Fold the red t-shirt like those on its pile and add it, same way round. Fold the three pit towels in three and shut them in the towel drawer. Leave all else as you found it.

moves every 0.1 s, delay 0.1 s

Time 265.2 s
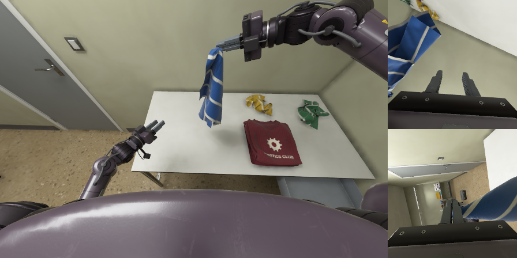C558 R519556363410536523535593492003e618542278 L459633342553516583420542543045e413615209 E500557

R498499498500490498500 L507496496507507509500
R497499498500490499500 L507497496507507509500
R497499497500490499500 L506496496506506508500
R498499497500490498500 L506496496506506508500
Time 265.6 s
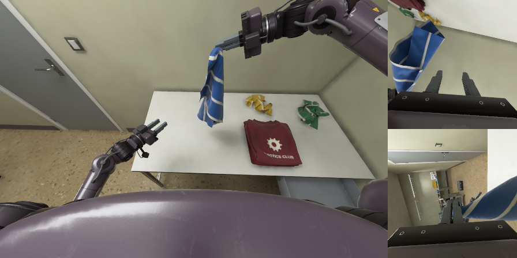C558 R518556362408538510538592497003e614540282 L462632341559516579421529554045e409614211 E500557

R499500497499490498500 L507496495507507508500
R499499497499490498500 L507497495507507508500
R498499497500490498500 L507497496506506508500
R498499497500489498500 L507496496506506508500
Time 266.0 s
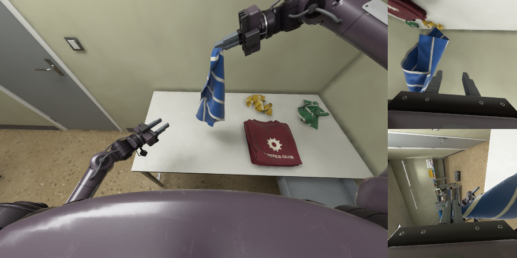C558 R517556362409541496540591502003e609536287 L465631340565516575424513563045e405612213 E500557

R498499497500490499500 L506496496506507508500
R499499498500494499500 L504498497504504505500
R500500498 L501499498
hold
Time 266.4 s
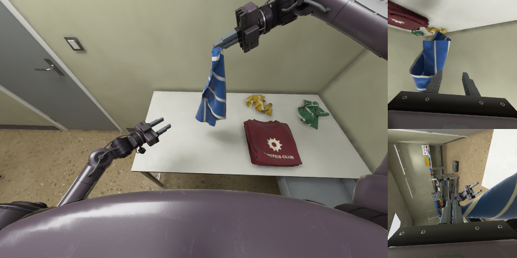C558 R517556361411543483542590507003e602531291 L467630339569517570429500570045e402610216 E500557

hold
hold
hold
hold
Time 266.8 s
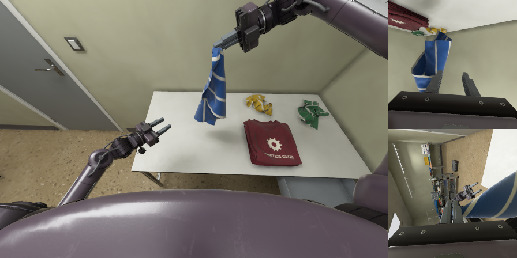C558 R517556361411543483542591508003e602531291 L467630339569517570429500570045e402610216 E500557

hold
hold
hold
hold
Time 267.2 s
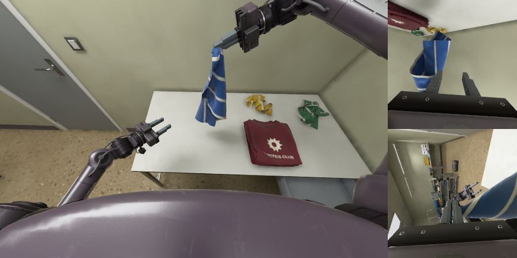C558 R517556361411543483542590507003e602531291 L467630339569517570429500570045e402610216 E500557

hold
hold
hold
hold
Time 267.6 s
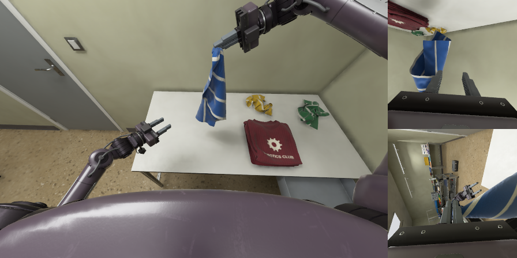C558 R517556361411543483542591507003e602531291 L467630339569517570428500570045e402610216 E500557

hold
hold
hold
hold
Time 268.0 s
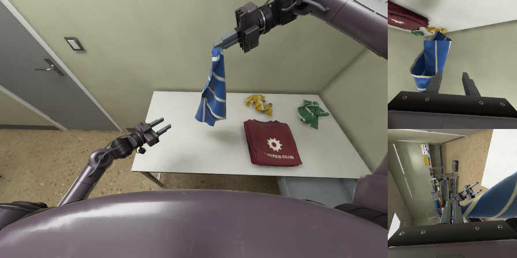C558 R517556361411543483542591507003e602531291 L467630339569517570428500570045e402610216 E500557

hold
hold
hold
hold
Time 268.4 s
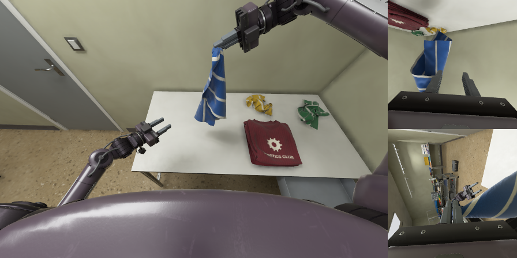C558 R517556361411543483542591507003e602531291 L467630339569517570428500570045e402610216 E500557

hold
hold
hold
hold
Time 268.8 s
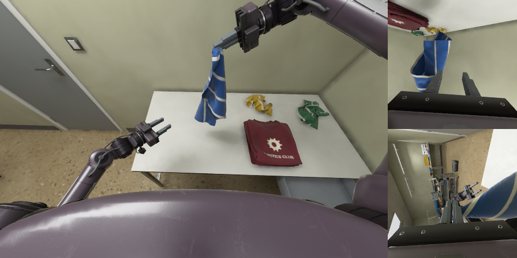C558 R517556361411543483542591507003e602531291 L467630339569517570428500570045e402610216 E500557

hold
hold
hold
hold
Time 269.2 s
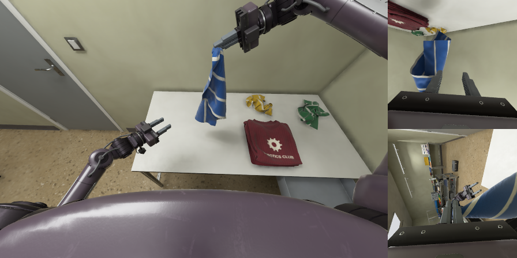C558 R517556361411543483542591507003e602531291 L467630339569517570428500570045e402610216 E500557

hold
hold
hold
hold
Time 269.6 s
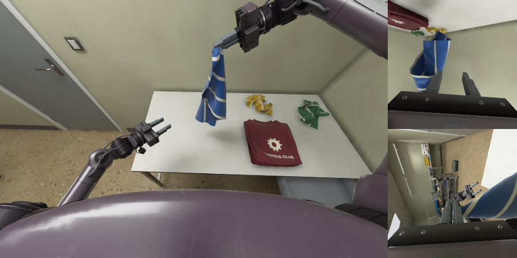C558 R517556361411543483542591507003e602531291 L467630339569517570428500570045e402610216 E500557

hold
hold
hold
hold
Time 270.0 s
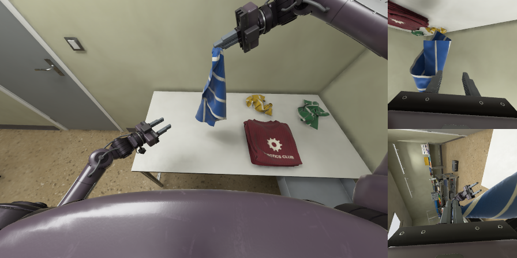C558 R517556361411543483542591507003e602531291 L467630339569517570428500570045e402610216 E500557

L502499499500500500496
L512496501500496500500
L522493503501492500494
L527492503501490500500
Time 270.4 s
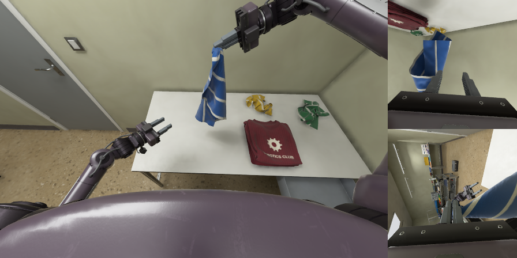C558 R517556361411543483542590507003e602531291 L469629339567517572427500568045e404612215 E500557

L527491502501490500500
L527491502500490499500
L526492503500489499495
L526492503501489500500
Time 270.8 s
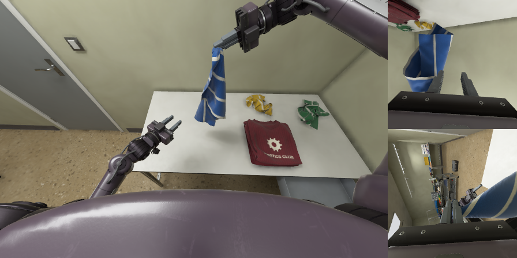C558 R517556361411542483542591507003e602531291 L482625342554516583416500555034e420619212 E500557

L526492503501490500500
L526492503501490500500
L526492503501490500496
L525492502501490499500
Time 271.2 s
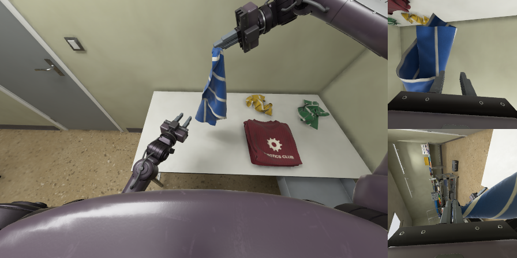C558 R517556361411543483542591507003e602531291 L494622344540515590409499541030e437622211 E500557

L523492502500490499500
L514495500500494500500
L504497499
hold
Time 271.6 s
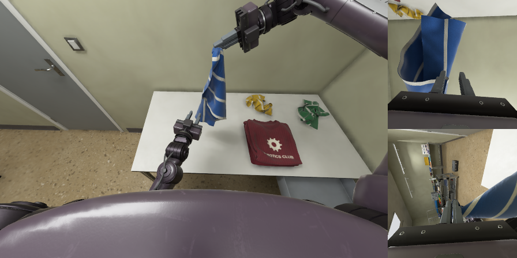C558 R517556361411542483542591507003e601531291 L502620345530514594405499530030e447623211 E500557

hold
hold
L499499499
L499499499
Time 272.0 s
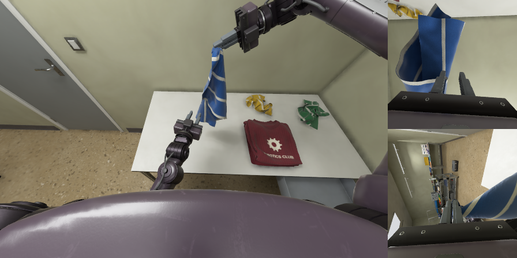C558 R517556361411543483542591507003e602531291 L502620345530514594405500530030e447623211 E500557

hold
hold
hold
hold
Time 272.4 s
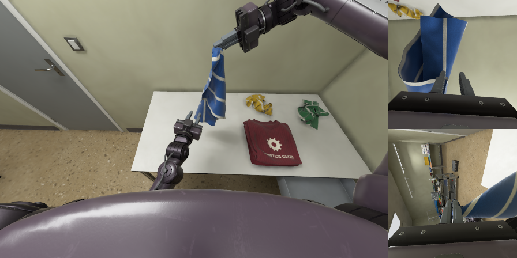C558 R517556361411542483542591507003e601531291 L502620345530514594405500531030e447623212 E500557

hold
hold
hold
hold
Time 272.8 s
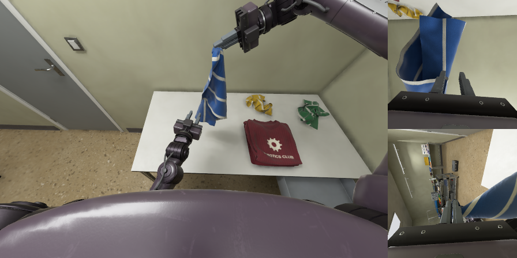C558 R517556361411542483542591507003e602531291 L502620345530514594405500531030e447623212 E500557

hold
hold
hold
hold
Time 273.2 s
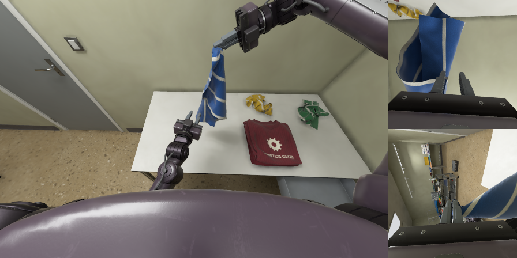C558 R517556361411542483542591507003e602531291 L502620345530514594405500531030e447623212 E500557

hold
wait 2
L500495500501500499500
L502489501502499499497
L504487502
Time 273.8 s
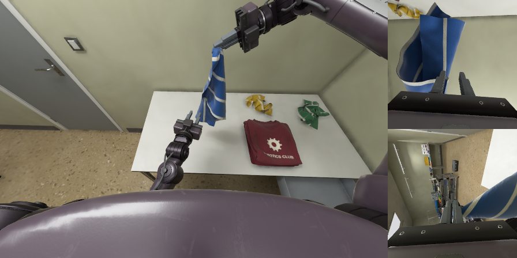C558 R517556361411542483542591507003e602531291 L502618345530513594405500530030e448623212 E500557

L504488502502499499500
L503488502
L503488502502500499497
L503487501
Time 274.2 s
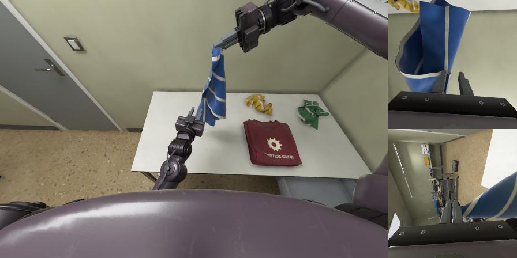C558 R517556361411542483542591507003e601531291 L504614347529511595404500529027e450623213 E500557

L503488502502499500500
L503492505
L503496507
L503499509
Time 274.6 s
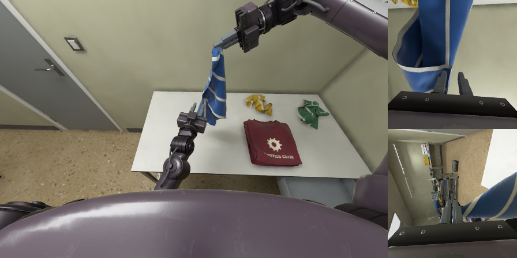C558 R517556361411542483542591507003e602531291 L506609349528508596404500528025e453624217 E500557

L502500511
L502500511
L502500510
L502500510
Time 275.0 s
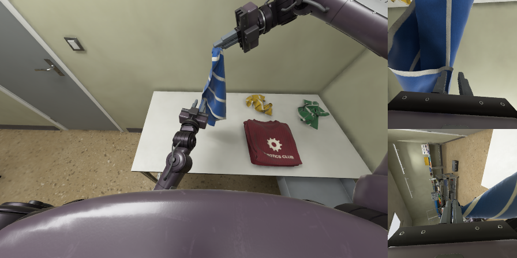C558 R517556361411542483542591507003e601531291 L508609354528509596404500528025e455624222 E500557

L502500509
L501500505
hold
hold
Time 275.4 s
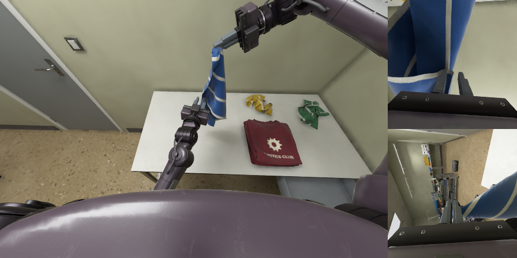C558 R517556361411542483542591507003e601531291 L509610358528509596404500528025e456625225 E500557

hold
hold
hold
hold
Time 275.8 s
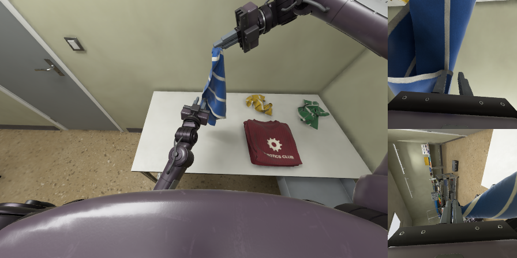C558 R517556361411542483542591507003e602531291 L509610358528509596404500528025e456625225 E500557

hold
hold
hold
hold
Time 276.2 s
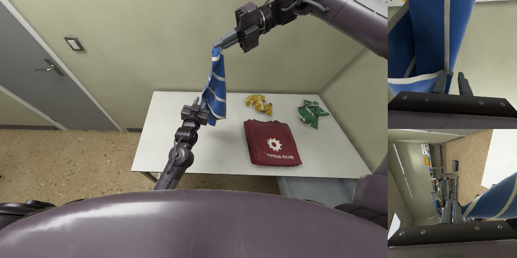C558 R517556361411542483542591507003e602531291 L509610358528509596404500528025e456625225 E500557

hold
hold
hold
hold
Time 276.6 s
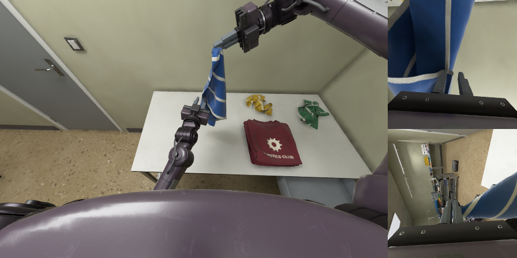C558 R517556361411542483542591507003e602531291 L509610358528509596404500528025e456625225 E500557

hold
hold
L499499499500500499475
hold
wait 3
